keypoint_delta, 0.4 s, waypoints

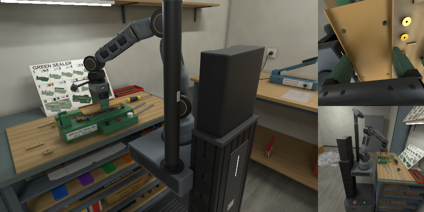R -279 338 837, -1 100 -1, -64 0 77, 81. Base. Camera 467, -1 39 92, 100 2 0

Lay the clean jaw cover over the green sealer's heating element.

R500506501494500511506500493 B500500500
